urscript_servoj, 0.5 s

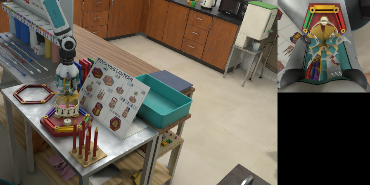R joints 26 38 119 -2 22 -117, 457 -199 995, 0 -1 -100, -4 100 -1, 29, tips 0 -24 147, 23 -7 146, 14 18 147, -12 17 146, -21 -7 147. Torso joints 883. Base. Camera -258 -1159 1715, 70 51 -50, 65 -75 14
servoj([0.4609, 0.6641, 2.0801, -0.0266, 0.3855, -2.0431])
rq_move(208)
set_thumb([0.000, -0.024, 0.147])
set_index([0.023, -0.007, 0.146])
set_middle([0.014, 0.018, 0.147])
set_ring([-0.012, 0.017, 0.146])
set_little([-0.021, -0.007, 0.147])
set_torso([0.883])
set_base([0.000, 0.000, 0.0000])

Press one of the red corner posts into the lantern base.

servoj([0.4618, 0.6456, 2.0864, -0.0254, 0.3975, -2.0452])
rq_move(203)
set_middle([0.014, 0.019, 0.147])
set_ring([-0.014, 0.019, 0.147])
set_little([-0.022, -0.008, 0.147])
